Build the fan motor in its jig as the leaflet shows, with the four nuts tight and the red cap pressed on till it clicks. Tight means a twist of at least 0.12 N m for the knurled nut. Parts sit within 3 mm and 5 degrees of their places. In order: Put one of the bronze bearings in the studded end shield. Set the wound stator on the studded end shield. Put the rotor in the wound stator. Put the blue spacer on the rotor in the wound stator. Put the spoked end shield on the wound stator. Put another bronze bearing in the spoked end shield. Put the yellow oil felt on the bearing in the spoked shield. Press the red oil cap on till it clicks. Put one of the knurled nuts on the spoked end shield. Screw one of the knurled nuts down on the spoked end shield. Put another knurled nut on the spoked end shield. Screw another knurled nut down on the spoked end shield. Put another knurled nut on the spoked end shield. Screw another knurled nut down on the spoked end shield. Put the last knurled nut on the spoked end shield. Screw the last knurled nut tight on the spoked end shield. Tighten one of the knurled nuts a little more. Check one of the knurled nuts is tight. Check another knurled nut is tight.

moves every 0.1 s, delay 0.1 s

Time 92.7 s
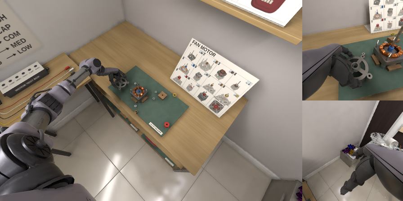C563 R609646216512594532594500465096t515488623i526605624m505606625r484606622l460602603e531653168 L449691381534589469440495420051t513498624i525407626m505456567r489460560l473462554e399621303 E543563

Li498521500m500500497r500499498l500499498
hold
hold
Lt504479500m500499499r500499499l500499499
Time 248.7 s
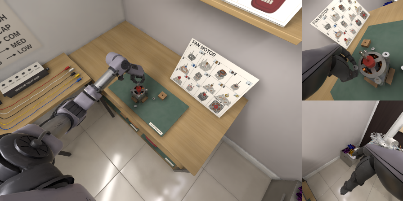C563 R609646216511594532594500465096t515488623i526605624m505606625r484606622l460602603e532653168 L481682375499600499408499460007t515469624i522439625m505455562r488458556l472461552e418636296 E543563

L500500499501452499500i500499500r500500502
L499500499501455500500t500500501i500499501m500500510r500501509l500501506
L500500499501472500500t500497501i500502501m500500509r500501508
L500500500
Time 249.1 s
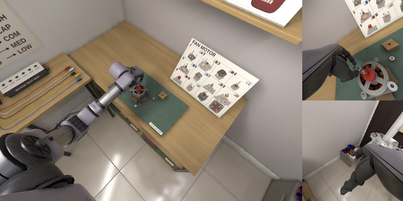C563 R609646215512594532594500465096t515488623i526605624m505606625r484606622l460602603e531653168 L481682374501600500453500412007t515470624i522438625m505457570r489460563l473463557e424644286 E543563

L499500501500500501500t500495499i499505499m500500501r500500501
L499500501500505501500t501489496i499510496m500500497r500499498l500499498
L500501501500521500500t500498500i500501500m500500501r500500501l500500501
L501500501500538500500t500498500m500500501r500500501l500500501
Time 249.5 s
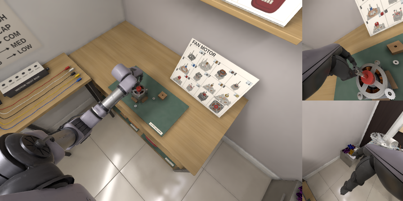C563 R609646215512594532594500465096t515488623i526605624m505606625r484606622l460602603e531653168 L481682374500600500449500414003t515467624i521442625m505457572r489460565l473462558e422642288 E543563

L500499501500545500500t501495499i500504499l500500501
L501500501500548500500t501489497i499511496m500500497r500500497l500500498
L501500501500549500500i499512496
L501499501499549499500t500492498i499509497m500500497r500500497l500500497
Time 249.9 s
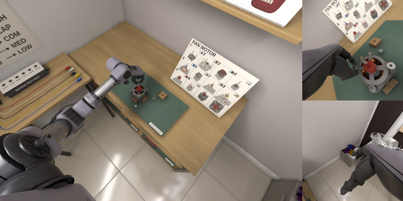C563 R609646216512594532594500465096t515488623i526605624m505606625r484606622l460602603e531653168 L481682375499600500406499465002t515466624i521441626m505457572r489460564l473462558e419634300 E543563

L501499500499548499500t500494498i499506498m500500497r500500497
L501499500500548500500t501496499i500505499m500500497l500500498
L501499501500548500500t501497499i500504499m500500497r500499498l500499498
L501500499499545500500t500498500m500500499
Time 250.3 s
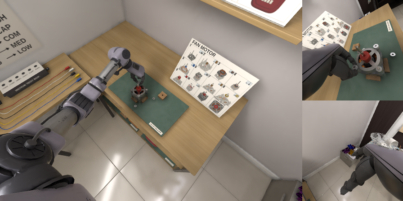C563 R609646216512594532594500465096t515488623i526605624m505606625r484606622l460602603e531653168 L481682375500600501407500536001t515465624i521442626m505457568r489460561l473462556e437626313 E543563

L501499498499528501500t500499500i500503499m500500501r500500501l500499500
L500499498499511501500m500500502l500500502
Lt500499500i500501500m500500503r500500502
Lr500500502l500501502
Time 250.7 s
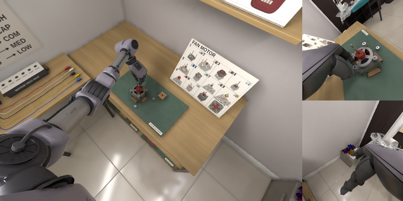C563 R609646216512594532594500465096t515488623i526605624m505606625r484606622l460602603e531653168 L482682375501600500424500565001t515465624i521442626m505457569r489459561l473461555e446620317 E543563

Lt501499500i500501500
Lt500499500m500500499r500500499l500500499
L500501499500501500500t500499500i500501500
Lt500500499i500500499
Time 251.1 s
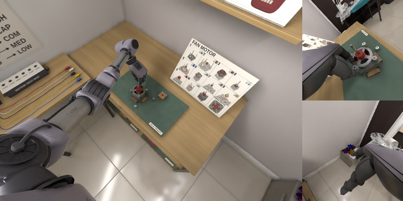C563 R609646216512594532594500465096t515488623i526605624m505606625r484606622l460602603e531653168 L482682375500600500424500565004t514467625i522440626m505457570r489459562l473462556e447620317 E543563

L500500500500496500500
L499501501500478501500t501501499i500499499
L498501501500461500500t501502500i500497500
L497500500500453499500t501504500i501495500m500500501r500500501l500500501
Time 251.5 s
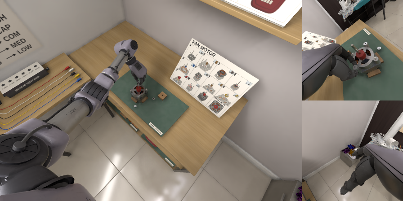C563 R609646216512594532594500465096t515488623i526605624m505606625r484606622l460602603e531653168 L482682375499600500412499547005t515468624i522439626m505457570r489459562l473462556e436626312 E543563

L498500500500452499500i500495500m500500503r500501503l500500502
L500500500501451499500t500502500l500501503
L500499499501451499500i500499500m500500503r500500503
L500499499501451499500i500501500
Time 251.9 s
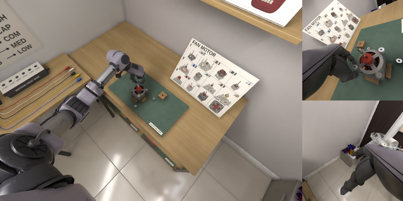C563 R609646216511594532594500465096t515488623i526605624m505606625r484606622l460602603e532653168 L481682375499600500401499487011t515471624i522435625m505457572r489460564l473462558e421632302 E543563

L500500500501451499500l500500501
L500500500501452499500
L500499499501456500500t500499500i500501500
L500499500501472500500t500496500i500504500
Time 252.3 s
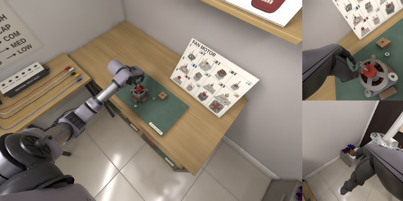C563 R609646216512594532594500465096t515488623i526605624m505606625r484606622l460602603e531653168 L481682375500600499442499419011t515472624i522435625m505457574r489460566l473463559e423643287 E543563

Lt500496500i500504500
Lt500496500i500505500
L500500500500505501500i500503499
L501500500500522500500t500492498i499507498m500500499r500500499l500500499
